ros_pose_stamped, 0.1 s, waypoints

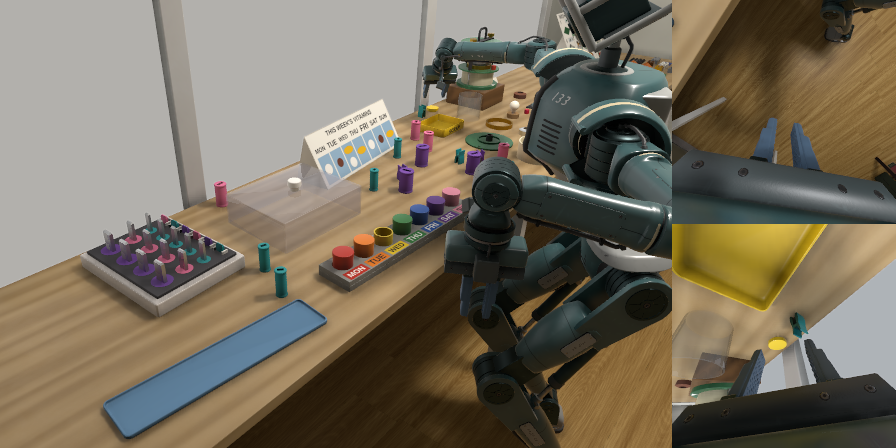R 349 -778 99, 12 -51 -85, 97 23 -1, 56. L 299 520 152, 1 0 -100, -100 2 -1, 21. Base. Camera 413 1218 685, 13 -86 -50, -99 -15 0
right_pose: {position: {x: 0.3490, y: -0.7785, z: 0.0986}, orientation: {x: 0.595, y: 0.756, z: -0.172, w: 0.212}}
right_gripper: {position: 0.0558}
left_pose: {position: {x: 0.2986, y: 0.5204, z: 0.1524}, orientation: {x: -0.701, y: 0.713, z: -0.003, w: 0.003}}
left_gripper: {position: 0.0212}
base: {forward: 0.0000, left: 0.0000, turn_left: 0.000}

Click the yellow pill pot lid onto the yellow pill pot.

right_pose: {position: {x: 0.3478, y: -0.8524, z: 0.0809}, orientation: {x: 0.578, y: 0.760, z: -0.183, w: 0.235}}
left_pose: {position: {x: 0.2991, y: 0.5203, z: 0.1526}, orientation: {x: -0.704, y: 0.711, z: 0.000, w: -0.002}}
